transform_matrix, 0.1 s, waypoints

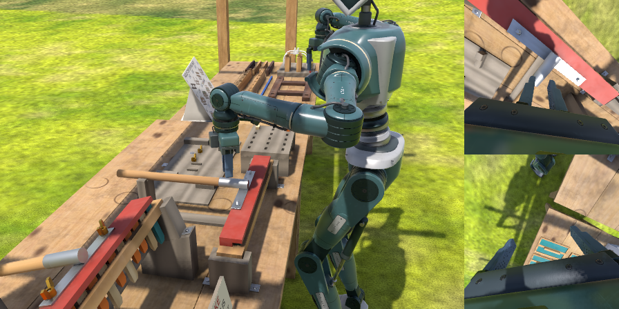R 266 -381 266, -1 0 -100, 64 77 -1, 110. L 256 512 179, 0 0 -100, -62 78 0, 26. Base. Camera -236 1397 703, 43 -80 -43, -89 -46 -3
right matrix: -0.769 0.639 -0.006 0.266 0.639 0.769 -0.003 -0.381 0.003 -0.006 -1.000 0.266; gripper: 0.110
left matrix: -0.782 -0.623 0.000 0.256 -0.623 0.782 0.005 0.512 -0.003 0.004 -1.000 0.179; gripper: 0.026
base: 0.000 0.000 0.000

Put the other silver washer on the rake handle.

right matrix: -0.776 0.631 -0.006 0.266 0.631 0.775 -0.006 -0.381 0.001 -0.009 -1.000 0.266
left matrix: -0.788 -0.616 0.003 0.305 -0.616 0.788 0.003 0.466 -0.004 0.000 -1.000 0.176
